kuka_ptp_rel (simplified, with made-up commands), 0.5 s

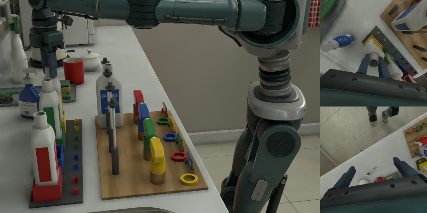R joints 121 50 -95 115 -64 98 -114, 371 -190 317, 0 0 -100, 0 100 0, 110. L joints 93 17 -92 36 -88 93 -112, 641 225 189, 0 0 -100, -76 65 0, 26. Torso joints 492. Base. Camera 166 1354 569, 13 -91 -38, -99 -14 0

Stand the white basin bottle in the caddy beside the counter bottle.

L: GRIP(41.9)
